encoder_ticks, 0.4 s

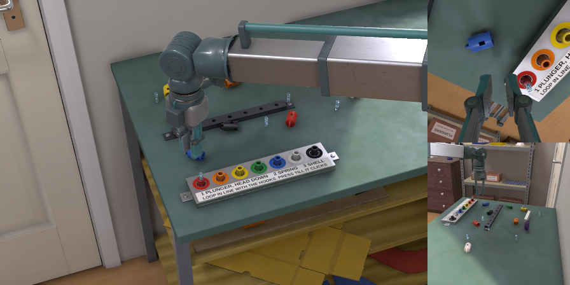R joints 27 82 147 147 0 -82 107, 713 -344 74, 1 0 -100, -71 70 0, 17. Torso joints 695. Base. Camera 742 738 1059, -5 -74 -67, -99 11 -5
2361,2982,147,147,2051,1116,3269,17,695,0,0,2048

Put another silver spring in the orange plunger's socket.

2436,2991,194,194,2047,1105,3334,17,695,0,0,2048
